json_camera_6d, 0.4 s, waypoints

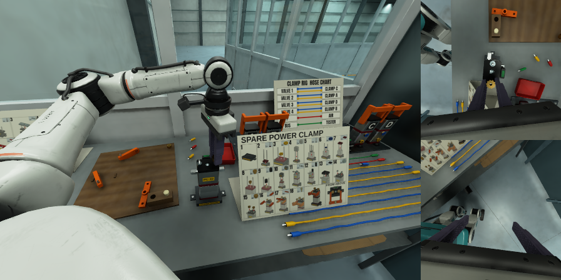R 363 240 31, 0 81 59, 81 35 -48, 128. L 18 58 486, 0 81 59, -38 -54 75, 25. Base. Head 36 36. Camera 540, 0 -81 -59
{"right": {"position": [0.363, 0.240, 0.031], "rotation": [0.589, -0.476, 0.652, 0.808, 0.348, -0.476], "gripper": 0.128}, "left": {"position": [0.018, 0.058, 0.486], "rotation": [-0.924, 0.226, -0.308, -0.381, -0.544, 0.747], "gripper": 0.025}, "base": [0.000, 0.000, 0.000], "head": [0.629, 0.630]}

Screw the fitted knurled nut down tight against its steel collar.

{"right": {"position": [0.362, 0.241, 0.030], "rotation": [0.589, -0.477, 0.652, 0.808, 0.347, -0.476], "gripper": 0.128}, "left": {"position": [0.017, 0.058, 0.486], "rotation": [-0.963, 0.161, -0.218, -0.271, -0.567, 0.778], "gripper": 0.040}, "base": [0.000, 0.000, 0.000], "head": [0.629, 0.631]}
